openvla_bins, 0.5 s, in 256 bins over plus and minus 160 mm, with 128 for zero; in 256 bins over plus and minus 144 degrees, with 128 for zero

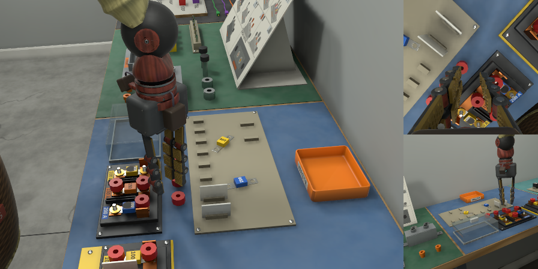R -64 78 785, 4 82 57, -67 45 -60, 31. Camera 583, -4 -82 -57

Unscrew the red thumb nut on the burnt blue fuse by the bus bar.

110 131 120 130 168 156 59
